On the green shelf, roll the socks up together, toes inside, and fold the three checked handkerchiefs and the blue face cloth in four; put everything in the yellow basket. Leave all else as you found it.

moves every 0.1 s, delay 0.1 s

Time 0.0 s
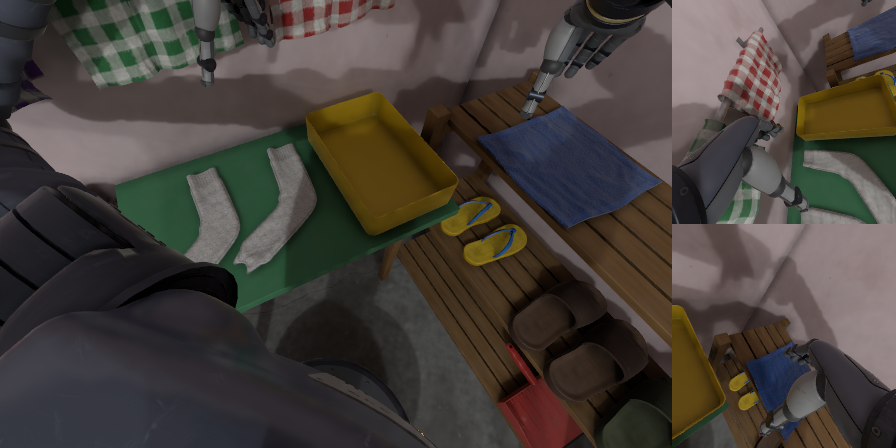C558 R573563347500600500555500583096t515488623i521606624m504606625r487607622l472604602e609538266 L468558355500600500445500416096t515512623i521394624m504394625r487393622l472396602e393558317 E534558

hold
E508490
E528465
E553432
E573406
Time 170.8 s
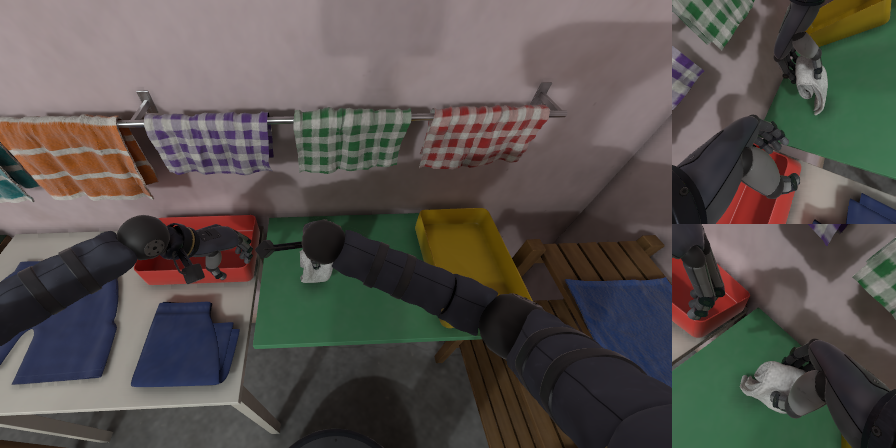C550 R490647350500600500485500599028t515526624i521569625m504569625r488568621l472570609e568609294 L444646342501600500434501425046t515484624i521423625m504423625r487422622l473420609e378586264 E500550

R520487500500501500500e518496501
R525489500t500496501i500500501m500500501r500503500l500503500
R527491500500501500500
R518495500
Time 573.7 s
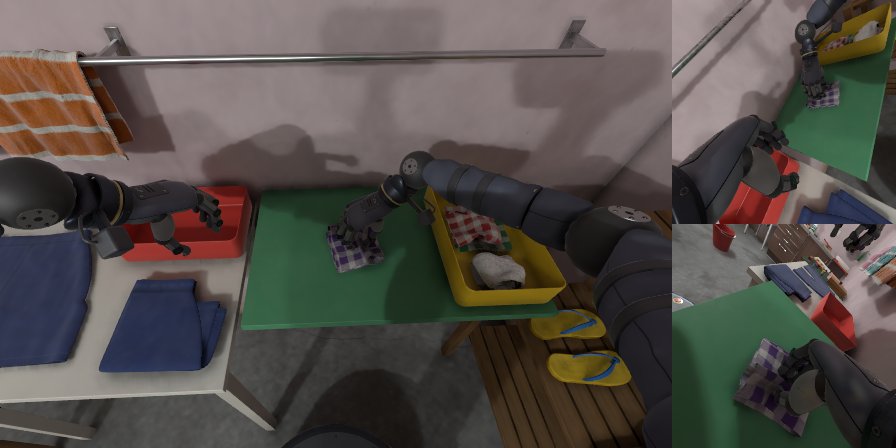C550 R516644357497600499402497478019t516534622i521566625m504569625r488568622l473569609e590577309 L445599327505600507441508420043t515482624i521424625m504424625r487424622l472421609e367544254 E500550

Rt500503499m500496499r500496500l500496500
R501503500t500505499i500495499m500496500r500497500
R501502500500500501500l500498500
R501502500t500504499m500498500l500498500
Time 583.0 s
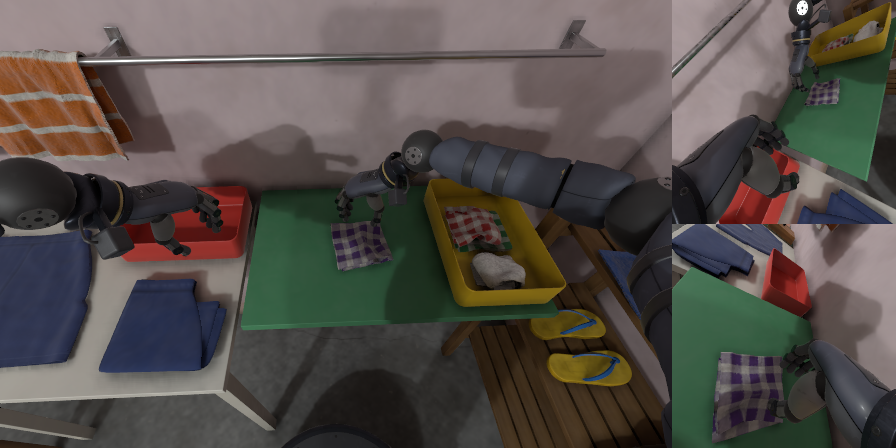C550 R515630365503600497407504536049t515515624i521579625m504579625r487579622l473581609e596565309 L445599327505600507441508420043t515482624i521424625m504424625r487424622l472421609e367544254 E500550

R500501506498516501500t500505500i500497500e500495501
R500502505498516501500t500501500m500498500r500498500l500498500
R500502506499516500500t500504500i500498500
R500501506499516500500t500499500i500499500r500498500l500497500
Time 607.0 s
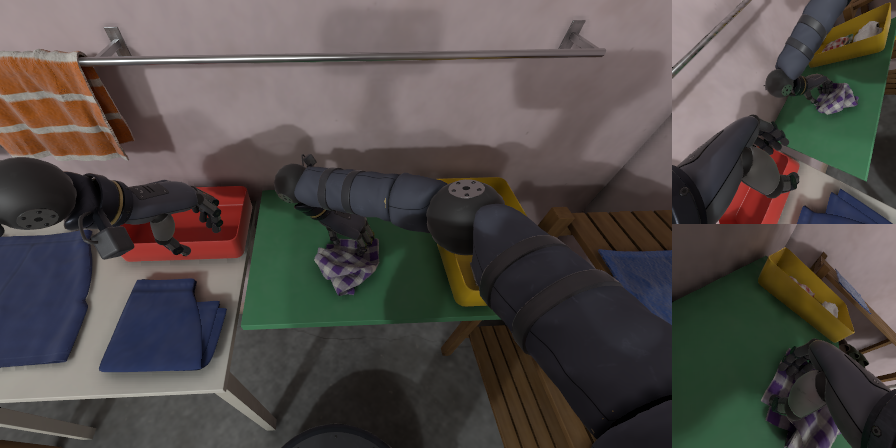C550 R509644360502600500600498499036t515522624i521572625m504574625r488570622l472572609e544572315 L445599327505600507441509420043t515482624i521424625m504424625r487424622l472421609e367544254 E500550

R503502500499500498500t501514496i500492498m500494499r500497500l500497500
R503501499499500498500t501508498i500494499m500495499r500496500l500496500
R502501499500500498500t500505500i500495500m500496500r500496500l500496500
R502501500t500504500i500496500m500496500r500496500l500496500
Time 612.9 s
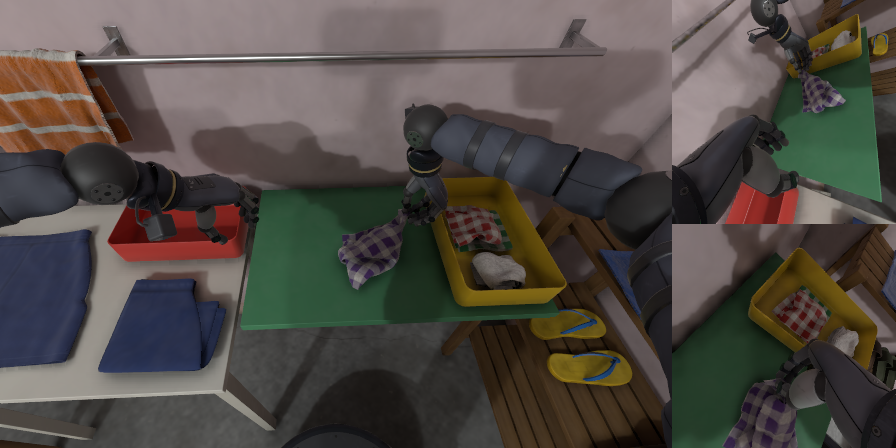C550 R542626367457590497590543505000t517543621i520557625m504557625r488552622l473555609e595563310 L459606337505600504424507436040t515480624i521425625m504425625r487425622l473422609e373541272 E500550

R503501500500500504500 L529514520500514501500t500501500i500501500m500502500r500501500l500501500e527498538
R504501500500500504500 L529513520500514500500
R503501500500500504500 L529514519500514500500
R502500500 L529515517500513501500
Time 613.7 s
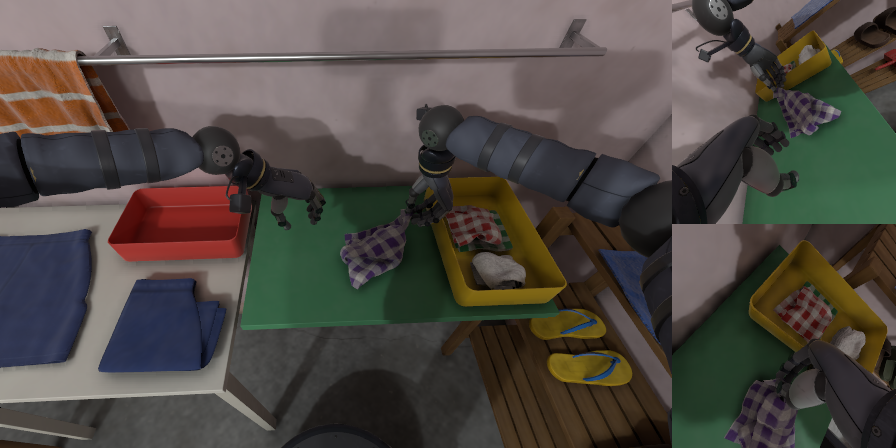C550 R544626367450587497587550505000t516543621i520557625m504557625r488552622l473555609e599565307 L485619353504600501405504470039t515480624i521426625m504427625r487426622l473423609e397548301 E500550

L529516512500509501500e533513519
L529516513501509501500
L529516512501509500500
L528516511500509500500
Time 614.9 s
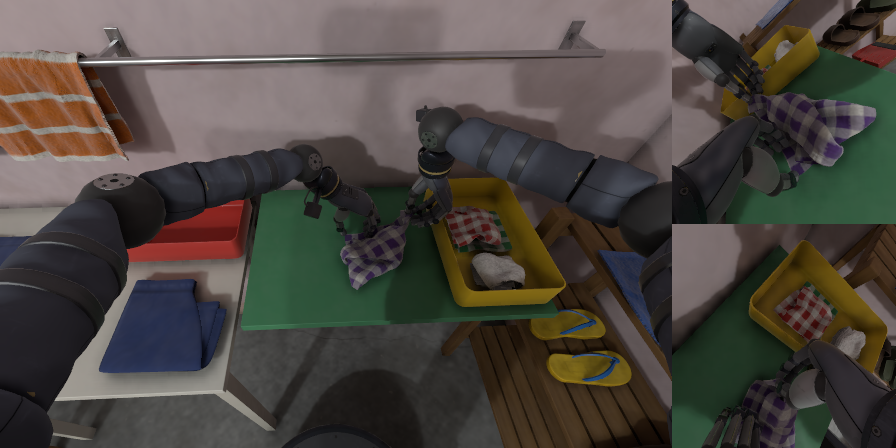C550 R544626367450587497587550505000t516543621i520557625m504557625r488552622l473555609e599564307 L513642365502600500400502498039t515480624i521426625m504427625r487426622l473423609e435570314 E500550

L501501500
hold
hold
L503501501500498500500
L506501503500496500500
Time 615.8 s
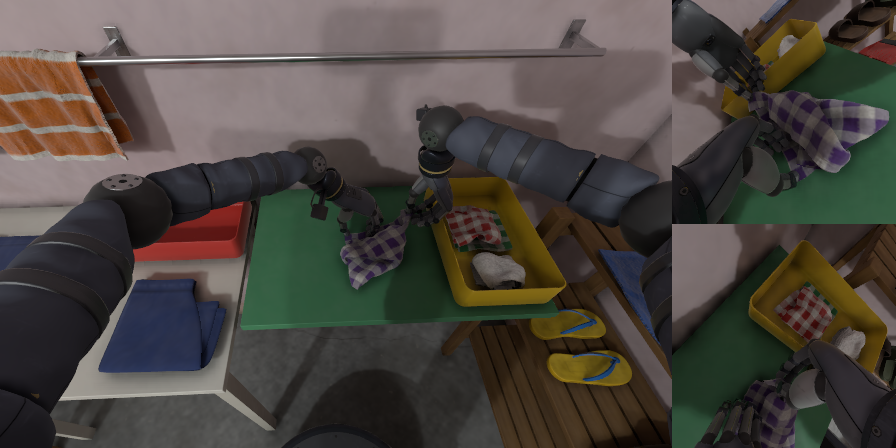C550 R544626367450587497587550505000t516543621i520557625m504557625r488552622l473555609e599565307 L515643366502600500400502494039t515480624i521426625m504427625r487426622l473423609e437570315 E500550

hold
L501501500
L501503500
L500504500
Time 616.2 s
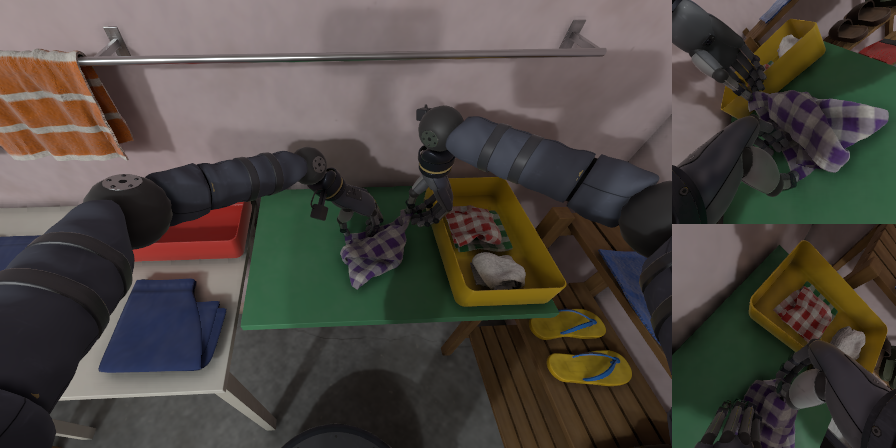C550 R544626367450587497587550505000t516543621i520557625m504557625r488552622l473555609e599565307 L515643366502600500400502494039t515480624i521426625m504427625r487426622l473423609e437570315 E500550

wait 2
L500502500
L500503500
hold
Lt500499500
hold
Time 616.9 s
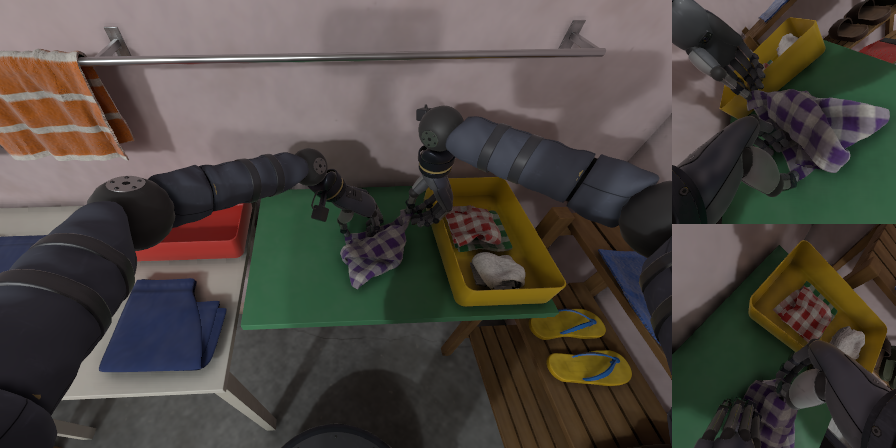C550 R544626367450587497587550505000t516543621i520557625m504557625r488552622l473555609e599565308 L515644366501600500400501494039t515480624i521426625m504427625r487426622l473423609e438571315 E500550

hold
Lt500497500i500501500m500501500r500506500l500506500
L501502500500500499500t501489498i500505499m500503499
L502503500500500498500t501482496i500509498m500505499
L502502500t501481495i500510498m500505499r500503500l500503500
L502502500500500498500t501486497i500508499m500505500r500503500l500503500
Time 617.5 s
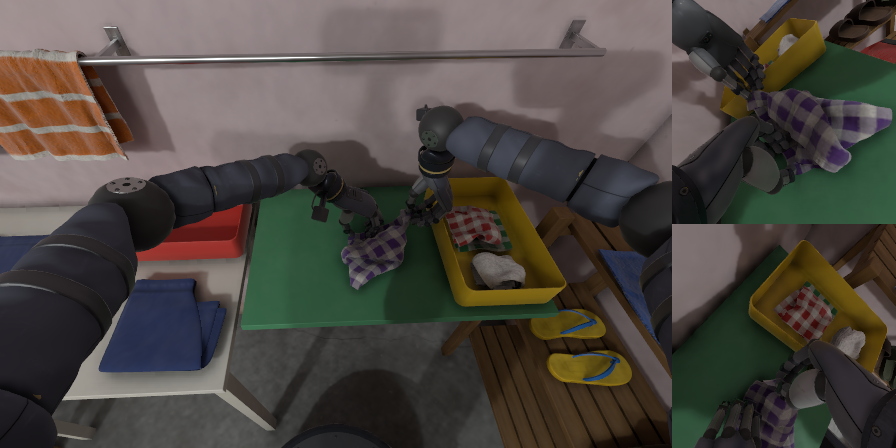C550 R544626367450587497587550505000t516543621i520557625m504557625r488552622l473555609e599565307 L516644366503600500400503494022t516468622i521433624m504430624r487431622l473429609e438572314 E500550

L502501500500500498500i500506499m500505499r500504500l500504500
L502501500500500498500t500495500i500505500m500504500r500504500l500504500
L502502500t500496499i500505499m500504499r500504500l500505500
L502502500500500498500t500496499i500504499m500504500r500504500l500504500
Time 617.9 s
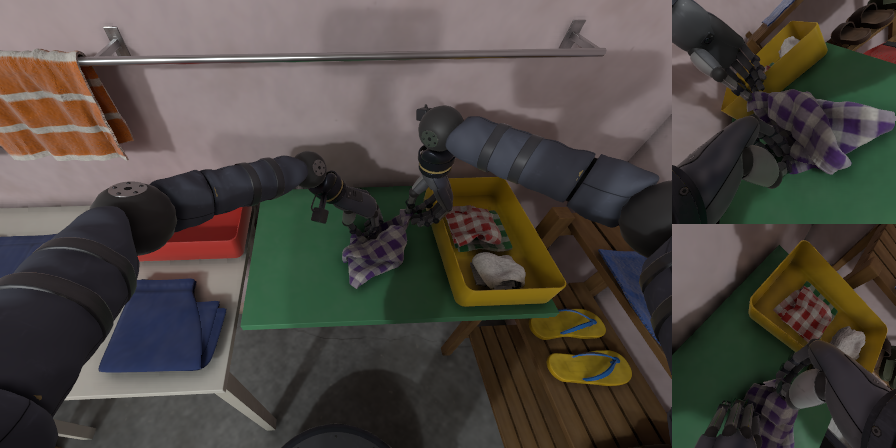C550 R544626367450587497587550505000t516543621i520557625m504557625r488552622l473555609e599565307 L517645366506600500400506494004t516457620i521440623m504436623r487436622l473434609e438573314 E500550

L502502500500500498500t500496499i500504499m500504500r500504500l500504500
L501502500500500498500
L501502500500500497500t500496499i500503500m500502500r500503500l500503500
L501502500500500496500t500496499i500504500m500502501
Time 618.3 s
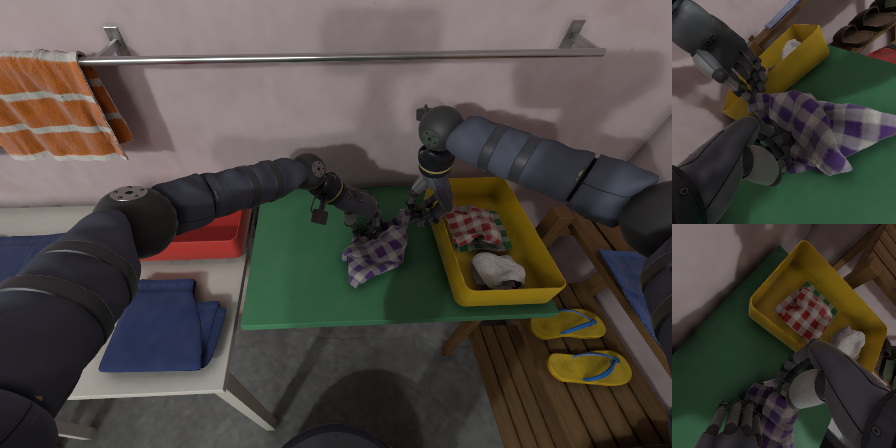C550 R544626367450587497587550505000t516543621i520557625m504557625r488552622l473555609e599565307 L518645366509600500401509494000t516455620i521443623m504440623r487440622l473438609e438574314 E500550

L502502500500500496500t500495498m500502500r500502500l500502500
L502502500500500497500t501494498i499504499m500503500r500502499l500502500
L501503500500500497500i499505499m500503500r500503499l500503500
L501503500
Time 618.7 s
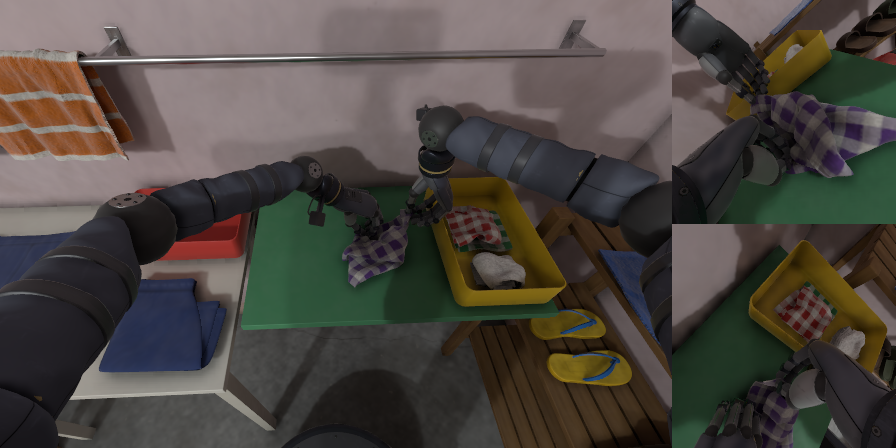C550 R544626367450587497587550505000t516543621i520557625m504557625r488552622l473555609e599565308 L519645366515599501401515494000t516454620i521445623m504443623r487443622l473441609e437577313 E500550

L501502499500500498500t501493498m500502500r500502500
L501503499500500498500i500506498r500502500l500502500
L500503500t501492497m500502499
Lt501492497i500507498r500502500l500502500
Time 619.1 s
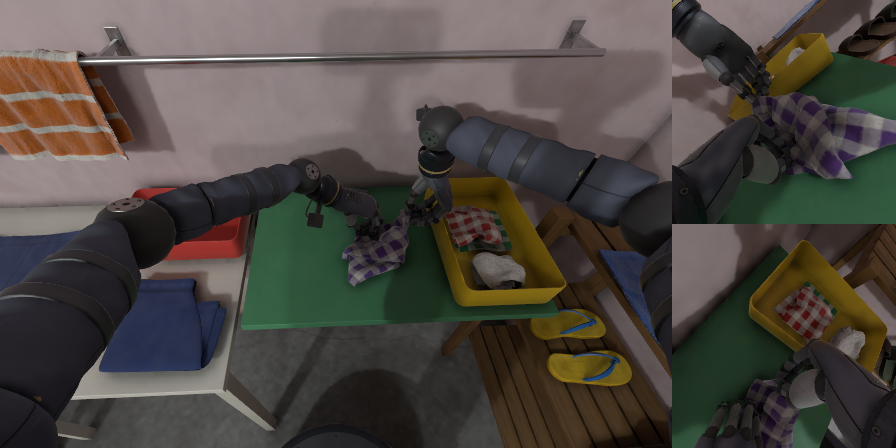C550 R544626367450587497587550505000t516543621i520557625m504557625r488552622l473555609e599565308 L519645366518598501402518494000t516454620i520445624m504445624r487446621l473444610e436578312 E500550

Lm500502500
hold
Lt501492497i500508497l500501500
Lt501491496m500502499r500501500
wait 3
R499499500500497500500 L498499498500500500500
R499497499500494500500 L495494497500500499500
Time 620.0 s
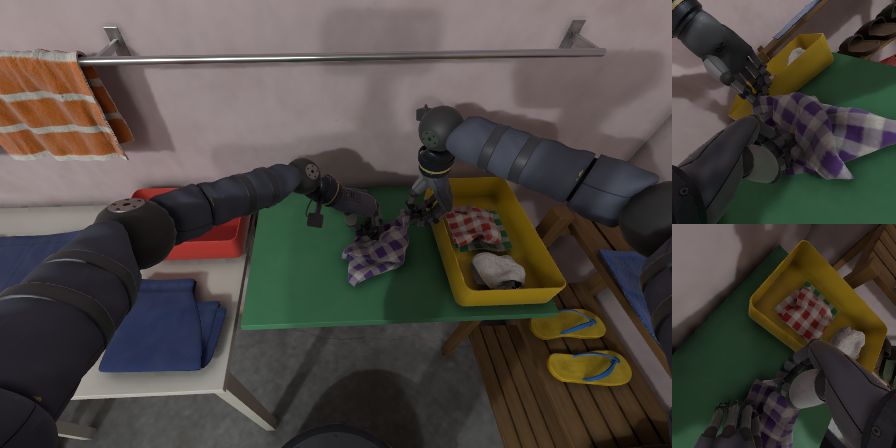C550 R544626367450587497587550505000t516543621i520557625m504557625r488552622l473555609e599565308 L519645366518598501402518494000t516453620i522445624m504447623r487448621l473446609e436578312 E500550

R497496498500491499500 L493487497500500497500
R496494497500489499500 L491482497500500497500t502492497
R496494497500488499500 L490480496500501497500
R497494498501487499500 L490480495500501496500l500501500
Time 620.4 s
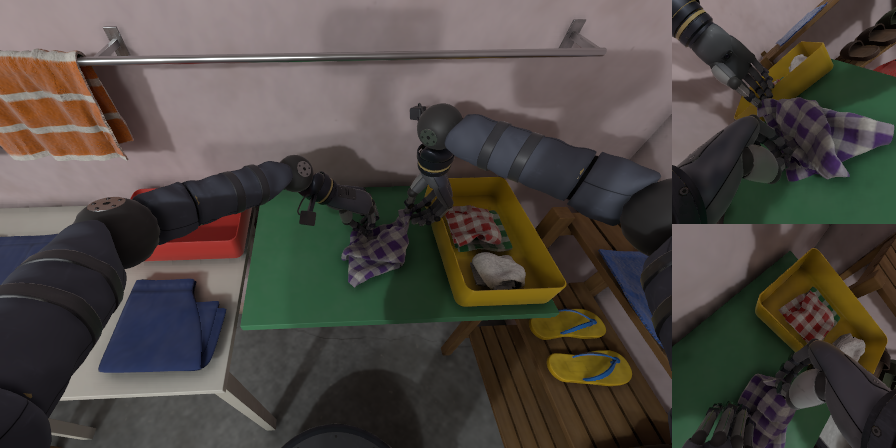C550 R543625366452587490586549517000t517543621i520557625m504557625r488552622l473555609e599564307 L517640365521598501402521494000t515452620i522445624m504447623r487448621l473446609e430577311 E500550

R496494498501487499500 L491482495500500496500
R496495498500490499500 L493486497500500497500t500506504i499502501m500501502r500505500l500505500
L497493499
Lt500504503i499504500m500502501r501500500l500500499
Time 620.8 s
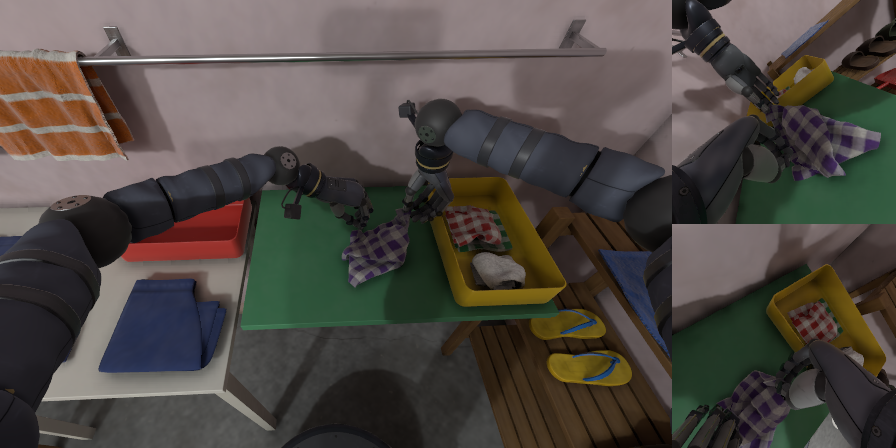C550 R542622365456588483582547532000t517543621i520557625m504557625r488552622l473555609e599562308 L513632363526597501404526494000t515453621i522445625m504447624r487449621l473447610e422575310 E500550

R501500500500500500500 Lt501500500i500503499m500501500r500498500
Lt501490497i500507498m500503499r500497500l500497500
Lt501492497i500505498m500502499
Lt501498499i500503499m500501500
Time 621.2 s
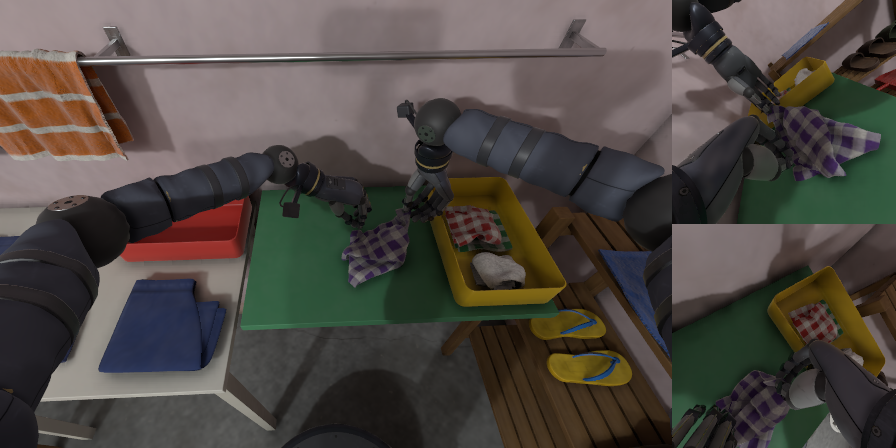C550 R541622365456588482582547533000t517543621i520557625m504557625r488552622l473555609e599562308 L513632363526596501404526494000t515456624i521447625m504449625r487450621l473448609e422575310 E500550

R499498499500498499500 L497499499t501500500i499502499m500499500r500499500l500499500
R498496499501496499500 L492497497500499500500t500502500i499501499r500498500l500498500
R496492499502494498500 L486495495500497499500t500506501i500496500m500494500r500494500l500494500
R495489498502491497500 L481493493500496499500t500504500i500499500m500497500r500497500l500497500
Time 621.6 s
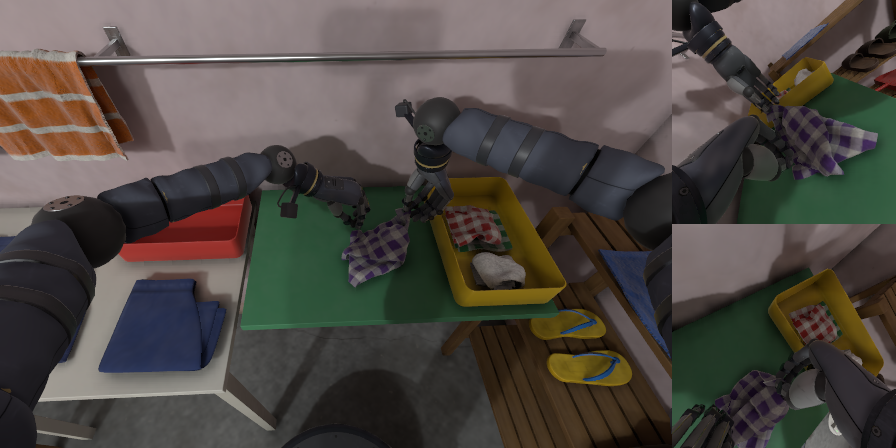C550 R541621365457589481581546536000t517543621i520557625m504557625r488552622l473555609e599562308 L511631362526596501404526494000t515457624i521446625m504448625r487448621l473446609e420575309 E500550

R494488497502490497500 L479492491500496499500t500508500i500495500m500493500r500493500l500494500
R495488498502490497500 L479492491501496499500t500503500i500499500m500498500r500498500l500498500
R495488498502490497500 L479493492500496499500t500506500i500494500m500494500r500494500l500494500
R495488497502490497500 L479493492500496499500t501502500i500497500m500498500r500498500l500497500e477492489
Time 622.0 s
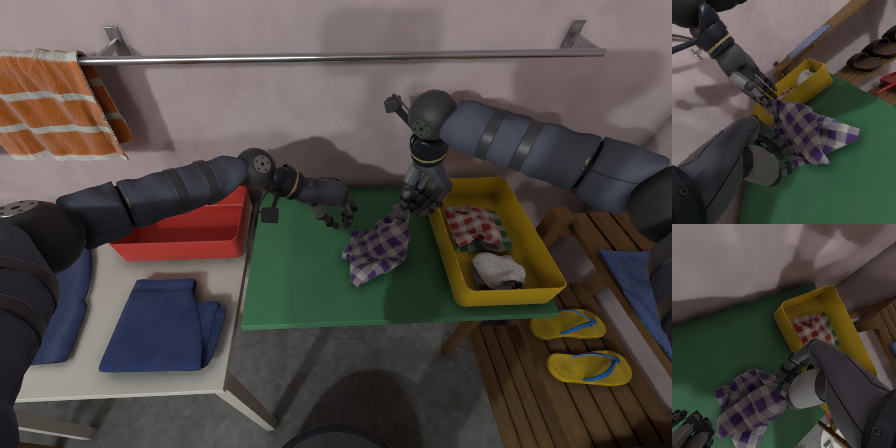C550 R539616364464591479577541548000t517544621i520557625m504557625r488552622l473555609e598559309 L503628359528596504405528488007t514464624i521443625m504442625r487442621l473440609e409573305 E500550

R495488497503490497500 L479492492500497499500t500506500i500494500m500495500r500494500l500494500e478491489
R495488498503490496500 L479492492500497499500t500502500i500498500m500498500r500498500l500498500
R495488498502490496500 L480493491500496499500t500505500i500495500m500495500r500495500l500495500
R494487497502490497500 L480492492500496499500t500502500i500498500m500498500r500498500l500498500
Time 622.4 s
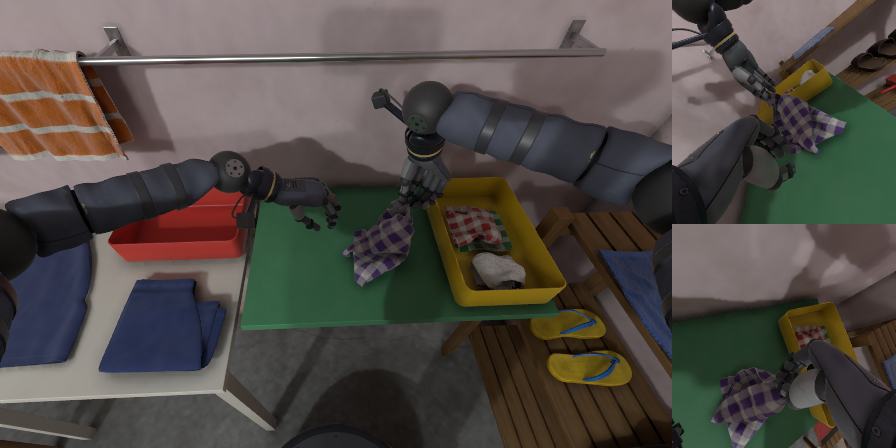C550 R538611363473594478571535561000t517544621i520557625m504557625r488552622l473555609e598556309 L493625355529596506406529483016t515469624i521438625m504438625r487437621l473435609e399570300 E500550

R494486496503489497500 L480492492500495499500t500505500i500495500m500495500r500495500l500495500
R493485495504488497500 L481492492500494499500t500502500i500498500m500498500r500498500l499498500
R493484495504487497500 L481492492500493499500t500505500i500496500m500496500r500496500l499496500
R493482494505487498500 L482491492500492499500t500502500i500498500m500498500r500498500l500498500e481486484
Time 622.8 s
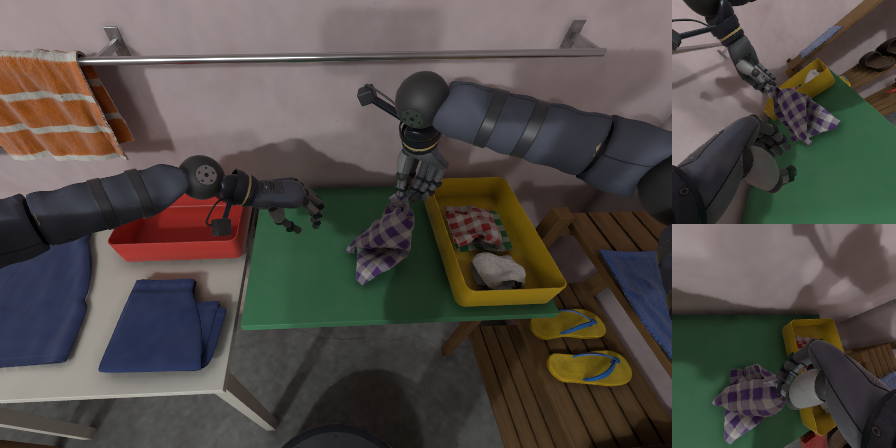C550 R535605361481596478561529574000t517544621i520557625m504557625r488552622l473555609e598552310 L485621352530595508408531475024t515473624i521433625m504433625r487433621l473431609e390567293 E500550

R492482493505487498500 L482491491500491499500t500504500i500496500m500496500r500496500l500496500
R491481493505486497500e503487498 L482491491500491499500i500498500m500498500r500498500l500498500
R491481493505486497500e503486498 L482491492500491500500t500504500i500497500m500497500r500497500l500497500
R491482493506486497500 L482491492500491500500
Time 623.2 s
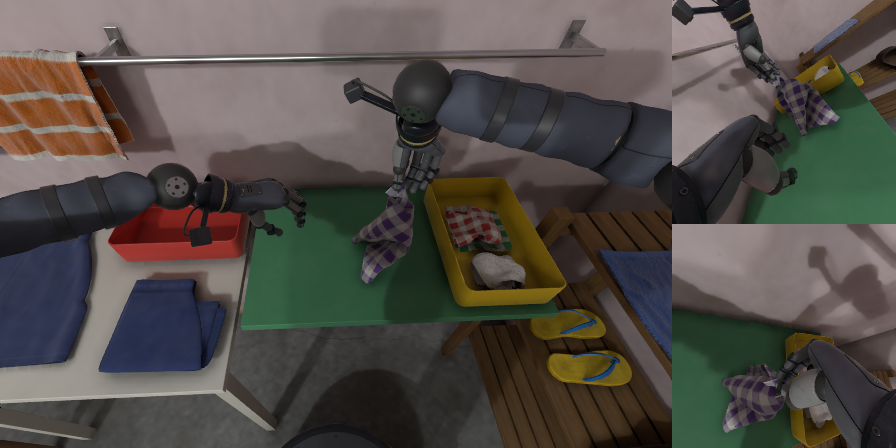C550 R532597358489598482545521587000t517544621i520557625m504557625r488552622l473555609e598548309 L477617348530594513413533463031t515476624i521430625m504430625r487429621l472427609e382561285 E500550

R492482493505486498500 L483491492500491499500t501503500i500497500m500497500r500497500l500497500
R492481494505487498500 L484492492501491499500
R492482493506487498500 L486492492501492499500t500502500i500498500r500498500l500498500
R493481493506487499500 L488493492501493498500
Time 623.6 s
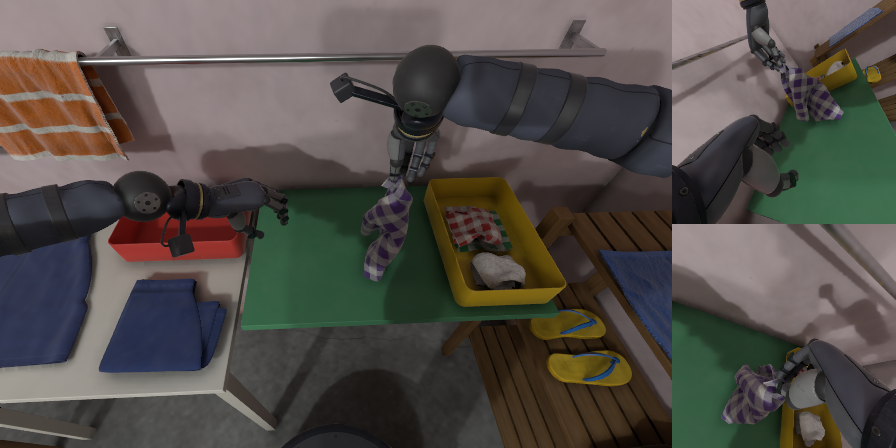C550 R528589356496599489526511596000t517544621i520557625m504557625r488552622l473555609e600543308 L469613345529594518419534452038t515479624i521427625m504427625r487426621l473424609e376556277 E500550

R494481493506487500500 L489494493501494498500
R494482493507487500500 L491494494501494498500
R493482493507486500500 L492495494501494498500
R494481493507486500500 L493495494501495498500
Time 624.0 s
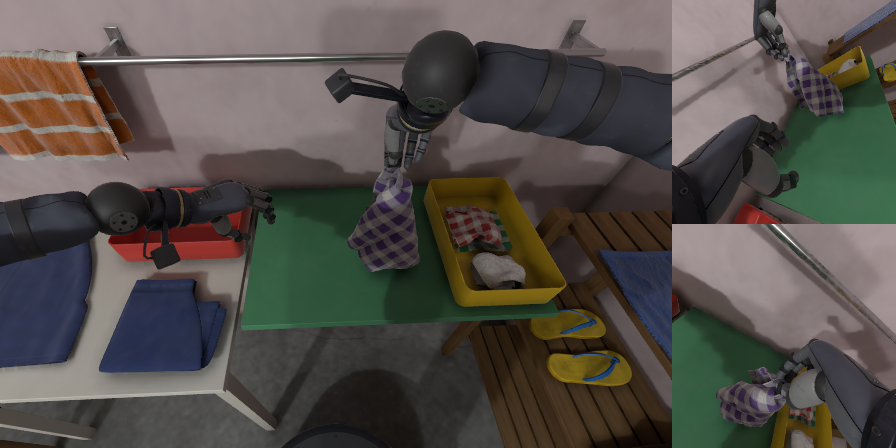C550 R525581353499600499506501600000t517544621i520557625m504557625r488552622l473555609e603541306 L464610342530593522426537444039t515480624i521426625m504426625r487425621l473423609e372554270 E500550

R494481493507487500500e508491493 L493495493502495498500
R494482494507487500500 L493495493502495498500
R495485494506489500500 L493495495501496499500
R496488496504492501500 L495496497501497499500
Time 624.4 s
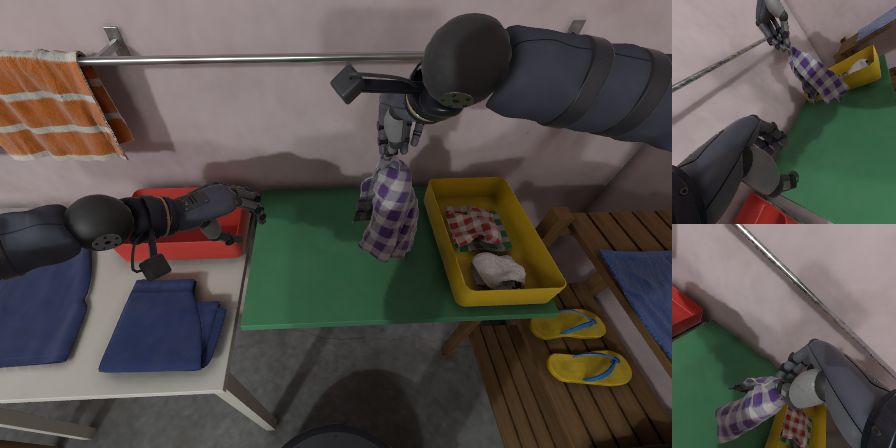C550 R523573350498600510485490598000t517544621i520557625m504557625r488552622l473555609e606537303 L461608339531591527432541440039t515480624i521426625m504426625r487425621l473423609e369555263 E500550

R498493498502495501500 L498499498501498499500
L499500499
hold
hold
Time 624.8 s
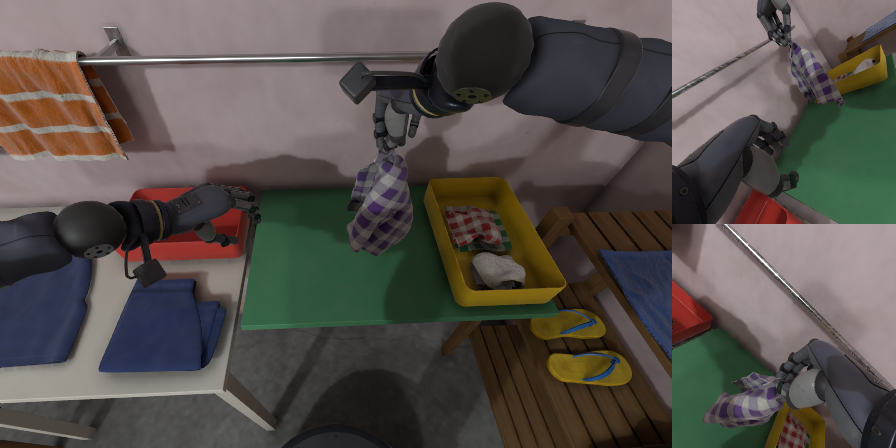C550 R521569349496599514477486596000t517544621i520557625m504557625r488552622l473555609e608537302 L459607338531590529434543438039t515480624i521426625m504426625r487425621l473423609e368555260 E500550

hold
hold
hold
hold
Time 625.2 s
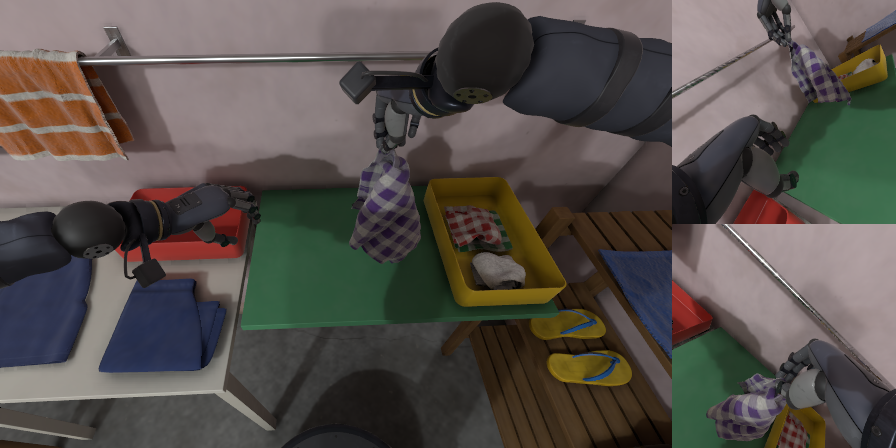C550 R521569349496599513477486596000t517544621i520557625m504557625r488552622l473555609e608537302 L459607338531591529434542438039t515480624i521426625m504426625r487425621l473423609e368555260 E500550

hold
hold
hold
hold
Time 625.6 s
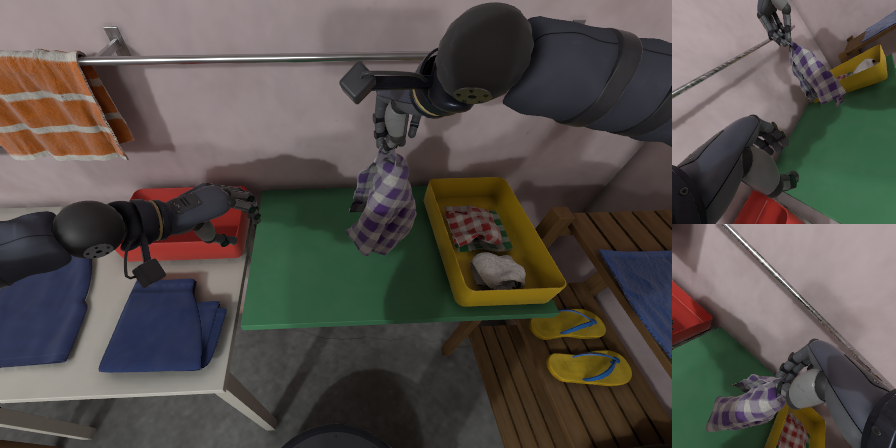C550 R521569349496599513477486596000t517544621i520557625m504557625r488552622l473555609e608537302 L459607338531591529434542438039t515480624i521426625m504426625r487425621l473423609e368555260 E500550

hold
hold
hold
hold
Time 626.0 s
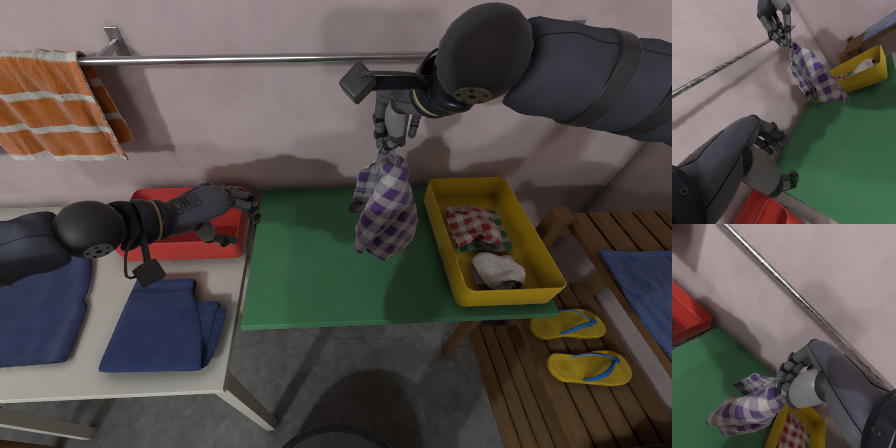C550 R521569349496599513477486596000t517544621i520557625m504557625r488552622l473555609e608537302 L459607338531591529434542438039t515480624i521426625m504426625r487425621l473423609e368555260 E500550

hold
hold
hold
hold
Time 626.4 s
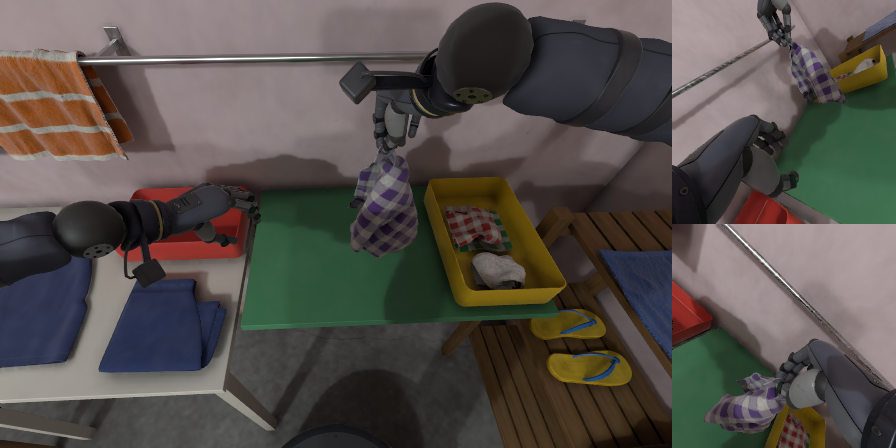C550 R521569349496599513477486596000t517544621i520557625m504557625r488552622l473555609e608537302 L459607338531591529434542438039t515480624i521426625m504426625r487425621l473423609e368555260 E500550

hold
hold
hold
hold
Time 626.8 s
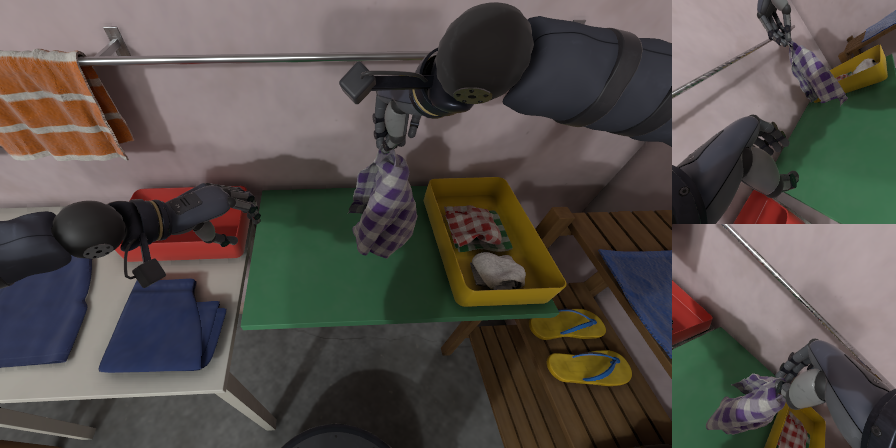C550 R521569349496599513477486596000t517544621i520557625m504557625r488552622l473555609e608537302 L459607338531591529434542438039t515480624i521426625m504426625r487425621l473423609e368555260 E500550

hold
hold
hold
hold
